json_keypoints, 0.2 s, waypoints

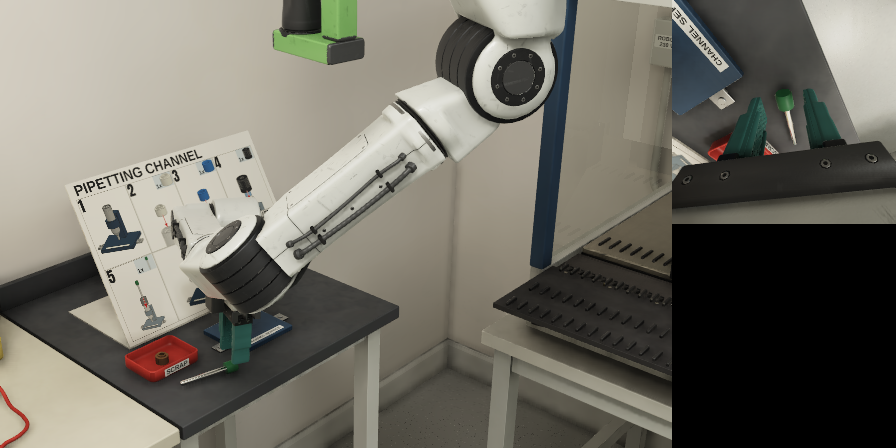R 758 95 43, 1 6 -100, -97 23 0, 41. Base. Camera -357 832 840, 70 -60 -40, -65 -76 0
{"arm": {"points": [756.6, 87.5, 163.0, 788.1, 88.0, 43.2, 728.3, 102.1, 43.3]}, "base": [0.0, 0.0, 0.000]}

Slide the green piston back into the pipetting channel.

{"arm": {"points": [756.7, 87.5, 143.0, 783.6, 89.3, 23.2, 732.9, 100.8, 23.3]}, "base": [-0.1, 0.0, 0.000]}
